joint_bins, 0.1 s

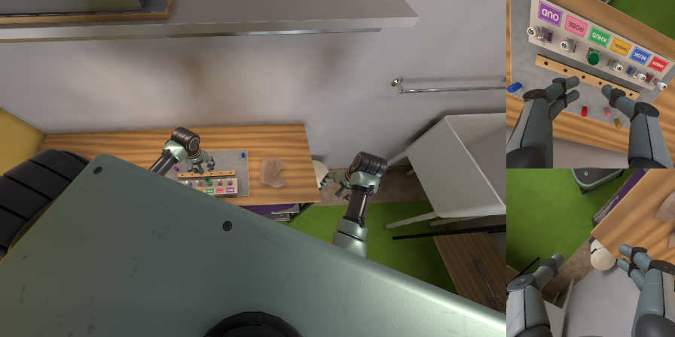R joints 7 -5 95 -5 -102 -72, 453 -206 163, 0 0 -100, 32 95 0, 80, tips 0 -49 146, 12 48 146, -12 48 146. L joints -14 29 106 28 -90 -38, 344 364 135, 0 0 -100, -69 72 0, 32, tips 0 25 145, 12 -24 147, -12 -24 147. Torso joints 923. Base. Head 22 64. Camera 108 24 865, 40 16 -90, 37 -93 0

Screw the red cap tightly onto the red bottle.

128 128 128 128 128 128 162 128 128 128 128 128 128 128 128 128 138 129 116 131 128 162 65 128 128 128 128 128 128 128 128 128 128 128 128 128 128 128
